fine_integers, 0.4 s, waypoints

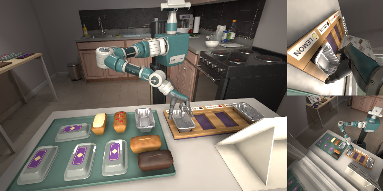R 497 -277 66, 49 -20 -85, 39 92 1, 70, tips 15 -12 123, 15 101 125, 6 44 74, -10 40 66, -22 39 59. Base. Camera 922 -718 516, -77 42 -49, 50 87 -4
49744,-27726,6556,5252,25411,-1305,6995,1523,-1250,12280,1526,10129,12511,618,4360,7413,-963,4013,6577,-2153,3908,5930,0,0,0

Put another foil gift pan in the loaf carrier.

48674,-29057,12178,5252,25416,-1316,7006,1542,-1256,12279,1527,10464,12398,620,4364,7376,-967,4003,6575,-2119,3832,5866,-8,-10,0
